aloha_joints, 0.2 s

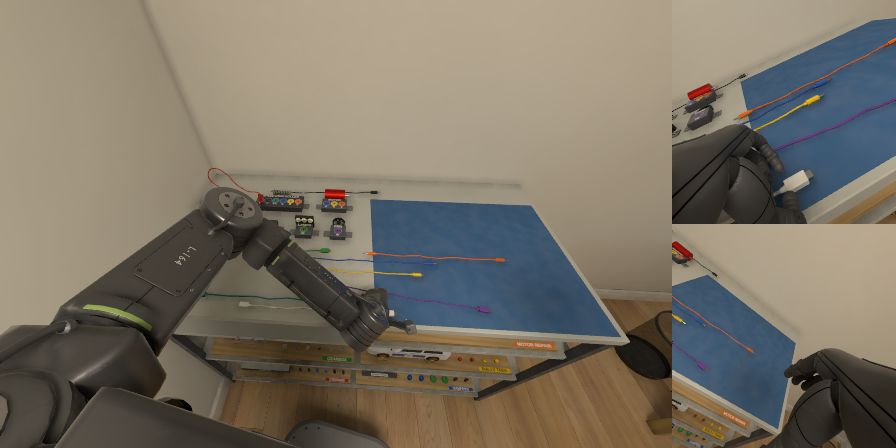R joints 116 113 -92 133 85 -78 20, 344 -419 311, 0 0 -100, 100 1 0, 81, tips 13 -10 103, 18 89 104, 3 90 105, -11 90 102, -24 88 86. L joints 76 14 -123 110 17 -71 142, 419 -42 10, 6 -33 -94, -99 -17 0, 12, tips 14 -22 90, 14 -57 91, 5 -36 63, -8 -34 56, -18 -33 50. Torso joints 801. Base. Head 14 47. Camera 130 17 621, 66 16 -73, 23 -97 0
[1.319, 0.245, -2.150, 1.918, 0.303, -1.246, 2.478, 0.15, 0.014, -0.022, 0.090, 0.014, -0.057, 0.091, 0.005, -0.036, 0.063, -0.008, -0.034, 0.056, -0.018, -0.033, 0.050, 2.024, 1.974, -1.598, 2.326, 1.487, -1.363, 0.352, 1.00, 0.013, -0.010, 0.103, 0.018, 0.089, 0.104, 0.003, 0.090, 0.105, -0.011, 0.090, 0.102, -0.024, 0.088, 0.086, 0.801, 0.000, 0.000, 0.000, 0.237, 0.819]

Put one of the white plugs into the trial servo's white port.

[1.297, 0.238, -2.168, 1.877, 0.277, -1.219, 2.489, 0.09, 0.015, -0.027, 0.088, 0.016, -0.049, 0.088, 0.005, -0.036, 0.061, -0.008, -0.034, 0.055, -0.017, -0.033, 0.049, 2.025, 1.975, -1.597, 2.325, 1.488, -1.364, 0.351, 1.00, 0.013, -0.010, 0.103, 0.018, 0.089, 0.104, 0.003, 0.090, 0.105, -0.011, 0.090, 0.102, -0.024, 0.088, 0.086, 0.801, 0.000, 0.000, 0.000, 0.237, 0.819]
